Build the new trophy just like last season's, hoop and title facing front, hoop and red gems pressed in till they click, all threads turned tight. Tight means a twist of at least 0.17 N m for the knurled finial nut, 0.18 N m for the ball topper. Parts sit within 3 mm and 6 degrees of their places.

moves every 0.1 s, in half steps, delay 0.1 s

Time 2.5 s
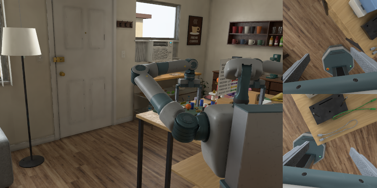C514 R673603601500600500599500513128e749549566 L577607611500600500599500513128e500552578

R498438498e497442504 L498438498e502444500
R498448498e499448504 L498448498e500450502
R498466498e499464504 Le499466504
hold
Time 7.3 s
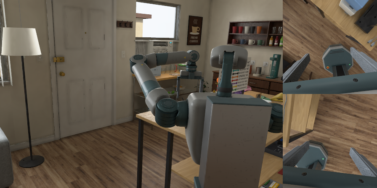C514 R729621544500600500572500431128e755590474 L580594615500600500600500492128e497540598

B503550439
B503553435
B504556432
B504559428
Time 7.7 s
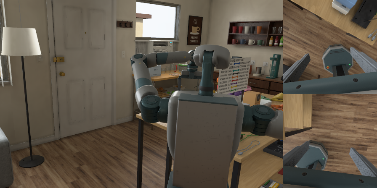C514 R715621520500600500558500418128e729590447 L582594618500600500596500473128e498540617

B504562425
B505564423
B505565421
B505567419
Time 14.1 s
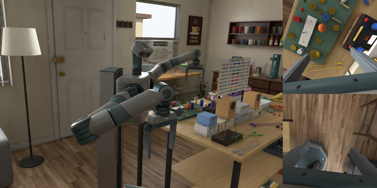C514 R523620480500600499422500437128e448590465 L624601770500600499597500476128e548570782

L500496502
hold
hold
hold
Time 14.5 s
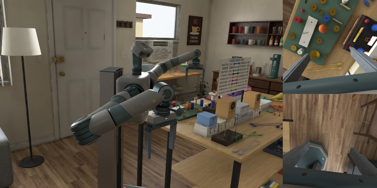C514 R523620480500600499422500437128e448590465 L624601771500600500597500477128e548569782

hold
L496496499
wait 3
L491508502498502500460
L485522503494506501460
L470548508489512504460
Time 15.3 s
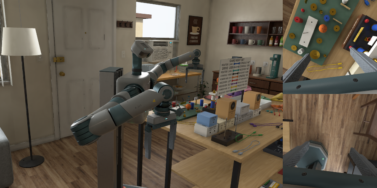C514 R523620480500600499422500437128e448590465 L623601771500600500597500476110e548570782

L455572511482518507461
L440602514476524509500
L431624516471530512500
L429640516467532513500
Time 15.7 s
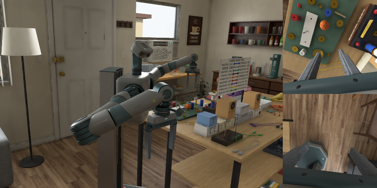C514 R523620480500600500422500437128e448590465 L617613772496599490594501466056e543578785

L434648513467532513500
L447654511476524509500
L457656509
L470646508
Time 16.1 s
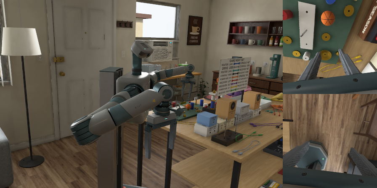C514 R523620480500600499422500437128e448590465 L607637775486596475587500452056e535590787

L481626504e473510504
L489596502e485496503
L496566501e491488502
L498536502
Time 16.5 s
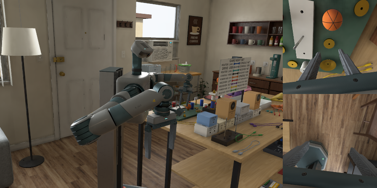C514 R523620480500600499422500437128e448590465 L604657775485595474587500450056e530593788

hold
hold
hold
hold
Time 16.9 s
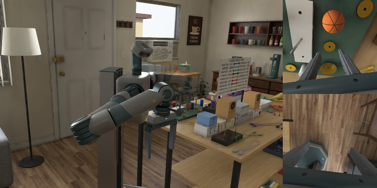C514 R523620480500600499422500437128e448590465 L604661776485596475587500450056e529592788

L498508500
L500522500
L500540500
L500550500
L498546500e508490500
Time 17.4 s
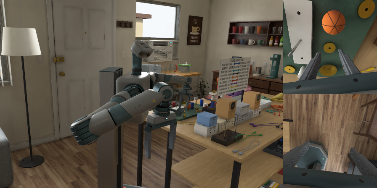C514 R523620480500600499422500437128e448590465 L604664776486596475587500450056e530592788

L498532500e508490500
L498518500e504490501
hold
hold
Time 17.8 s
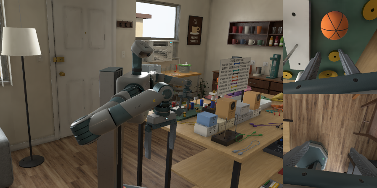C514 R523620480500600499422500437128e448590465 L604670776485596475587500450056e531590788

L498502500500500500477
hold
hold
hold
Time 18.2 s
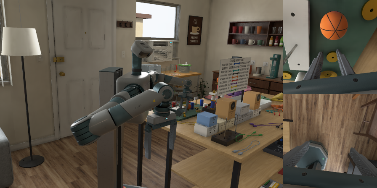C514 R523620480500600500422500437128e448590465 L605670775486596474587499450033e531590788

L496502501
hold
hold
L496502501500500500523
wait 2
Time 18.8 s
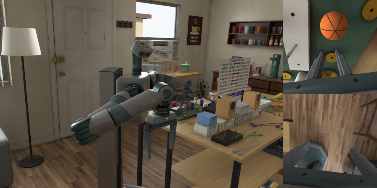C514 R523620480500600499422500437128e448590465 L605670775486596474587499450048e531590788

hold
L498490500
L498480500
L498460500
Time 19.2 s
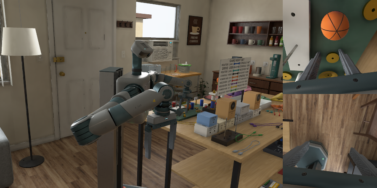C514 R523620480500600499422500437128e448590465 L604670776486596474587499450056e530590788

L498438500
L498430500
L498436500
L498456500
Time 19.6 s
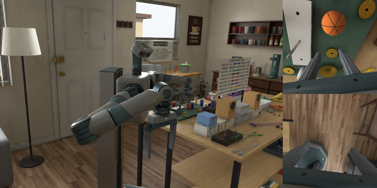C514 R523620480500600499422500437128e448590465 L604664776486596474587499450056e529590788

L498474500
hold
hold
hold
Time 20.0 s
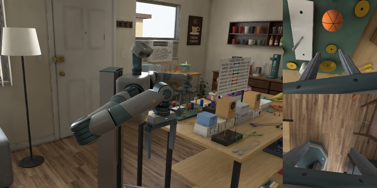C514 R523620480500600499422500437128e448590465 L604657775486596474587499450056e529590788

hold
L496506489
L494512480
L492518472
L490520469
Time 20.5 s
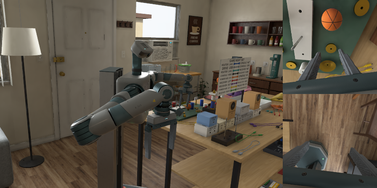C514 R523620480500600499422500437128e448590465 L604658774486596474587499450056e529590788

hold
L495508487500500500500
hold
hold
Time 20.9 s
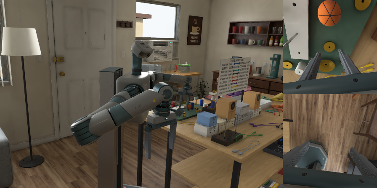C514 R523620480500600499422500437128e448590465 L603660770486596474587500450056e528590788

hold
L498508500
L498520500
L498538500
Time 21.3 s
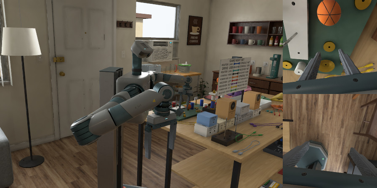C514 R523620480500600499422500437128e448590465 L603661770486596474587500450056e528590788

L498550500e509504498
L498546500e511506498
L500532500
L498518500
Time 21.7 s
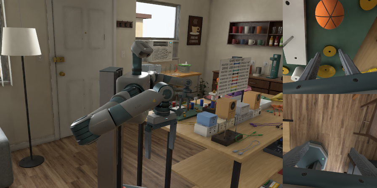C514 R523620480500600499422500437128e448590465 L603668770485596474587500450056e529591788

hold
hold
L498498500500500500477
hold
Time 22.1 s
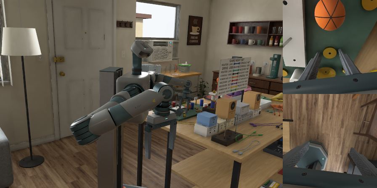C514 R523620480500600499422500437128e448590465 L603670770486596474587500450056e529591788

L500498500
hold
L498498500500500500494
L498498500
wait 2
L498486500
L498468500
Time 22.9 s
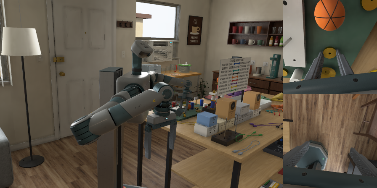C514 R523620480500600499422500437128e448590465 L603670770485596474587500450038e529591788

L499436494
L502406482
L508384453
L514378421
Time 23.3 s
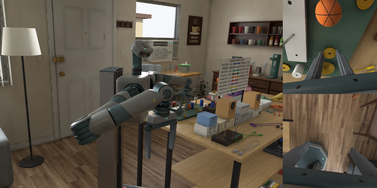C514 R523620480500600499422500437128e448590465 L603662769486596474587499450038e528591788

L522394384
L527418359500502502500
L529438341
L531450333
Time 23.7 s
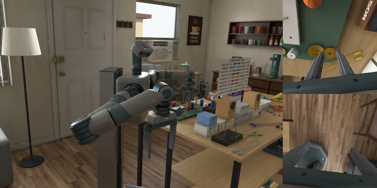C514 R523620480500600499422500437128e448590465 L606647757486596475587500450038e534587787

L532456329498502500500
L532460329e598446463
L532460327e605436455
L533460329498502500500
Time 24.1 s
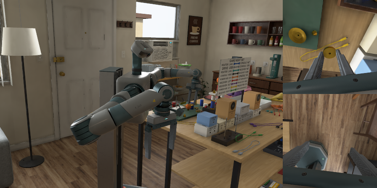C514 R523620480500600499422500437128e448590465 L613638727485596476586501449038e548580783

L533458329
L533458329
L535460330
L539460330496502499500e616436402
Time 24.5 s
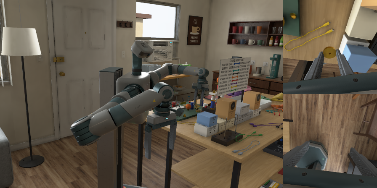C514 R523620480500600499422500437128e448590465 L618631700485596476586501448038e566569774

L547460332e615440391
L555460334e611440378
L563462335e607448369
L572460339e601454360
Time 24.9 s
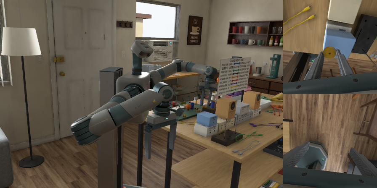C514 R523620480500600499422500437128e448590465 L626625673484596476585501447038e585559757

L580460343498502498500e595460350
L582460350e585468348
L578466361e571478355
L570474380e556484371
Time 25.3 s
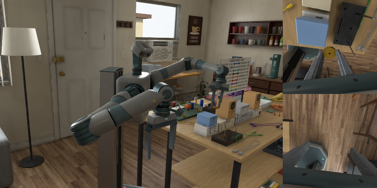C514 R523621480500600499422500437128e448590465 L638619648484596476584501447038e600552734

L550494414e540498406
L531510449
L517516479
hold
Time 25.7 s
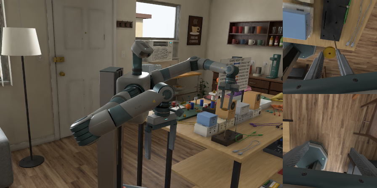C514 R523621479500600500422500437128e448590465 L646617633484596476584501446038e608550718

L502504500
hold
hold
hold
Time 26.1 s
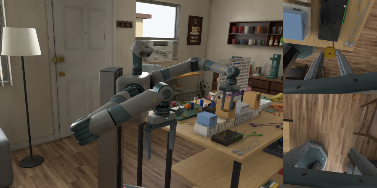C514 R523621480500600500422500437128e447590465 L648618631485596475585500447038e608551717

hold
hold
L499498504
L499500506
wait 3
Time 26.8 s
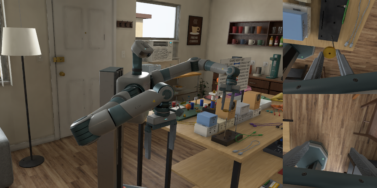C514 R523621479500600500422500437128e447590465 L648619631485596476585500447038e608551717

L497504493
L497510483
L499522467
L498530459
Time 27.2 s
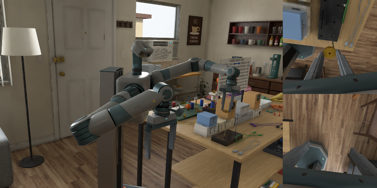C514 R523621480500600500422500437128e447590465 L648620630484596476585500447038e609551716

L498532463
L497532475
L498530489
L498528498498500500500
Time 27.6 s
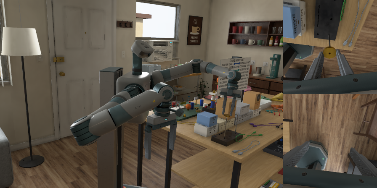C514 R523621479500600500422500437128e447590465 L648625624484596476584500446038e611554711

L498530500
L498530502500504500500
L497528504500520500500
L497518504500538500500e512518474
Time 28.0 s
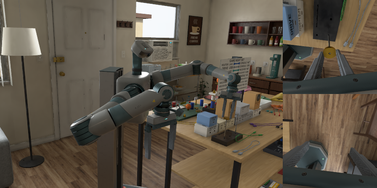C514 R523621480500600500422500437128e447590465 L648630623484596476584500445038e612556711

L497514504500552500500e514518464
L497520504500556500500
L497530504500544500500
L497534504
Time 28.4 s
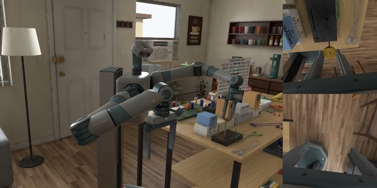C514 R523621479500600500422500437128e448590465 L648633624478596480567500425038e614559707

L497546504
L497564504
L499580504
L499588504
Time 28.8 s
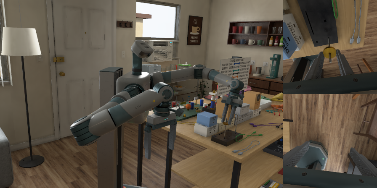C514 R523621480500600500422500437128e448590465 L648640624477596482561500421038e615564706

L497592504e511546488
L497590504
L498588502
L500582502
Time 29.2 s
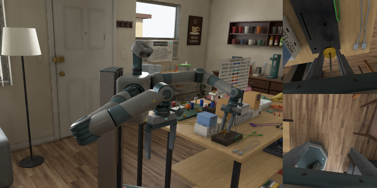C514 R523621480500600500422500437128e448590465 L647655624476595482561500421038e616571705

L497564504
L499544504
L500524502
hold
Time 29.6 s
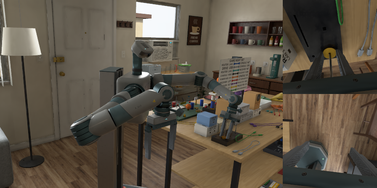C514 R523621480500600500422500437128e448590465 L648665624477596482561500421038e617577704

hold
hold
hold
L497500504500500500518
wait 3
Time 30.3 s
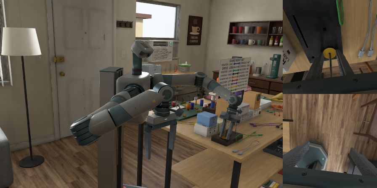C514 R523621479500600500422500437128e448590465 L648666624477596482561500421038e617578704

hold
hold
L500490500
L500478500
L500454502
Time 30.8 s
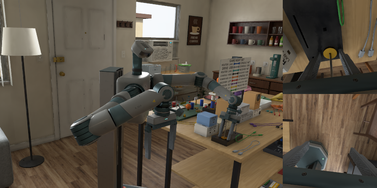C514 R523621480500600500422500437128e448590465 L647666624477596482561500421056e617578704

L498426502
L497392504e493440505
L498362502e489424504
L494344511e486418509
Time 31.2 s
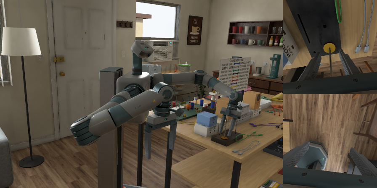C514 R523621480500600500422500437128e447590465 L648657624477596482561500421056e616573705

L486338526e479416524
L472356557500494500500
L456388593500484500500
L442430623500474502500
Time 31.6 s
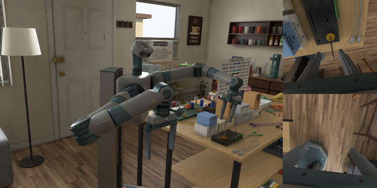C514 R523621479500600500422500437128e448590465 L647635626477596482561500421056e613559709

L432470641500470502500
L428500650500470502500e421502655
L425516654502470502500
L425522654502470502500
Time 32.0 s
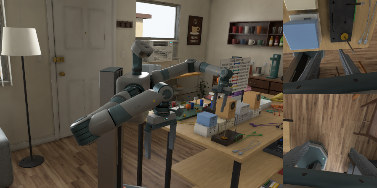C514 R523621480500600500422500437128e448590465 L638624644480596479571499430056e602555733

L423526654502472502500
L425526656500472502500
L425528656500472502500e375550629
L425526654500470502500
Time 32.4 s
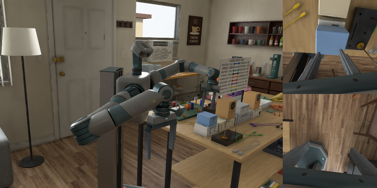C514 R523621480500600500422500437128e448590465 L626627668484596476582499442056e586560757

L425526654502470500500
L425526654502472500500
L425526654502472500500
L425526654502472502500
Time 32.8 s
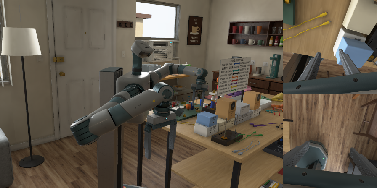C514 R523620480500600500422500437128e448590465 L613632696489596473591499458056e563571776

L425526654502470502500
L425528654502470502500
L427526654502472502500e346594531
L427526654502472500500e358594515
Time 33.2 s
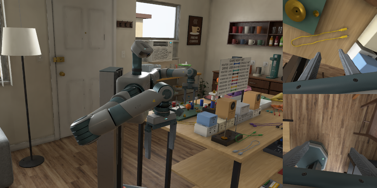C514 R523620480500600500422500437128e448590465 L602636720493595471596499473056e537585787

L427526654502472500500e366586505
L425528654502470502500e365554501
L425528656502470502500e365512499
L425526656502470502500e372486496
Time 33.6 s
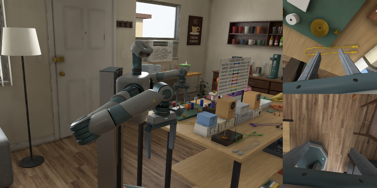C514 R523620480500600500422500437128e448590465 L591640745498595470599499489056e514599789

L424524658502472500500e383470492
L426522658504472501500e396474489
L426522660504472501500
L426526658504470501500e421478486
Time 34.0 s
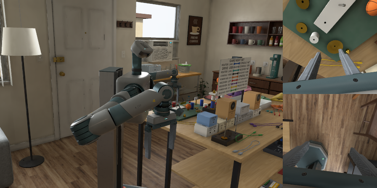C514 R523620480500600500422500437128e448589465 L579644769502595469600500505056e495597787

L426530658502470500500e439472489
L434542640502474500500
L449562608502480500500
L467570571504488501500
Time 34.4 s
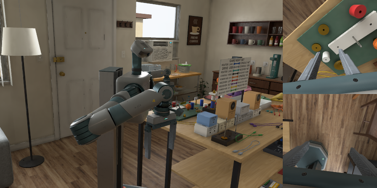C514 R523620480500600499422500437128e448590465 L569648790506595470598500519056e484594785

L484566538
L492546517
L496526507e496512497
hold
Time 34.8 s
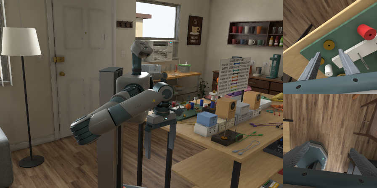C514 R523620480500600499422500437128e448590465 L564660802508595471597500526056e482594785

hold
hold
hold
hold
